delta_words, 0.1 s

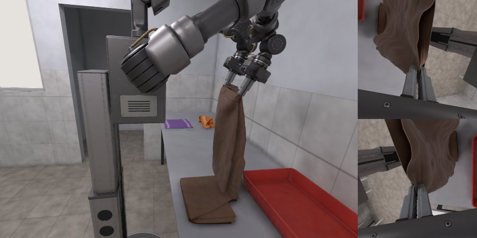R 270 100 718, -43 90 0, 89 42 18, 4. L 244 82 864, -40 90 -16, -90 -42 -15, 5. Base. Camera 638, 1 30 95, 100 -4 0

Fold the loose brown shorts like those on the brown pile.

R right 3 down 1 near 18 cw 2 close 4 L right 10 down 1 near 17 cw 2 close 5 B500500500
